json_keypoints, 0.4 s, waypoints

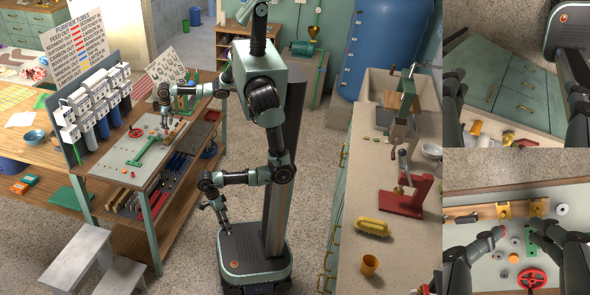R 473 -403 115, 0 -1 -100, 49 87 0, 33, tips 0 -26 145, 12 24 147, -12 24 147. L 221 321 74, -36 16 -92, -5 -99 -15, 126, tips 0 75 145, 12 -74 147, -12 -74 147. Base. Camera 362 1329 1293, -9 -78 -62, -99 12 -1
{"right": {"points": [472.3, -402.2, 235.3, 459.5, -426.1, 115.4, 485.9, -379.5, 115.2], "thumb": [0.0, -26.1, 145.2], "index": [11.5, 24.4, 146.8], "middle": [-11.5, 24.5, 146.7]}, "left": {"points": [265.0, 301.9, 184.3, 217.6, 249.2, 63.1, 225.3, 393.4, 85.4], "thumb": [0.0, 75.1, 145.4], "index": [11.5, -74.1, 146.5], "middle": [-11.5, -74.1, 146.5]}, "base": [0.0, 0.0, 0.000]}

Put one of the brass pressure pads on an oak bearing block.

{"right": {"points": [472.9, -411.3, 231.9, 459.6, -434.3, 111.9, 486.0, -387.8, 112.0], "thumb": [0.0, -26.4, 145.3], "index": [11.5, 24.1, 146.3], "middle": [-11.5, 24.2, 146.2]}, "left": {"points": [265.4, 293.4, 187.1, 218.7, 241.5, 65.2, 226.2, 385.5, 88.5]}, "base": [-11.6, 23.9, 0.053]}
